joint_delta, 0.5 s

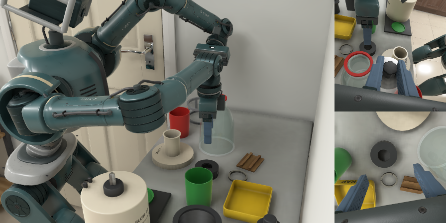R joints 102 16 -95 88 -79 89 -110, 463 -16 139, 1 0 -100, -2 100 0, 77. L joints 136 -14 147 95 67 107 -150, 430 156 236, -23 -80 -55, -96 27 1, 22. Torso joints 316. Base. Camera 535 -954 697, -18 87 -46, 98 18 -4

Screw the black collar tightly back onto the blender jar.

R431526443532436423505513 L500500500501500499499478 B500500500
